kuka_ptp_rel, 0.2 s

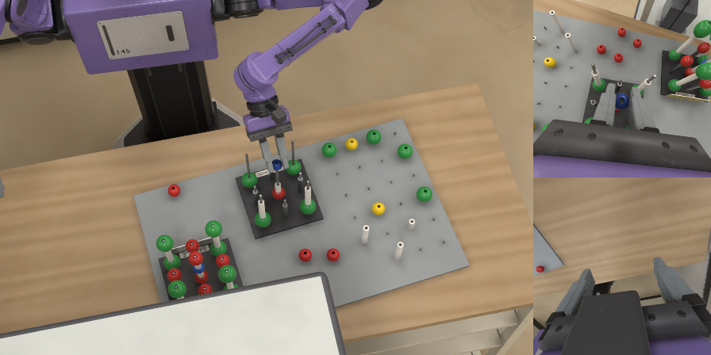R joints 155 -3 -23 77 42 -98 8, 528 -363 1089, 0 0 -100, 0 -100 0, 94. L joints 142 71 52 134 44 87 48, 498 269 990, 66 11 -74, 17 -99 0, 23. Torso joints 649. Base. Camera 1349 203 2542, -47 2 -88, 12 99 -4

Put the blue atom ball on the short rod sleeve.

L: PTP_REL {A1 -1.05, A2 0.25, A3 -0.80, A4 0.49, A5 -1.44, A6 -0.93, A7 1.23}
L: GRIP(14.6)
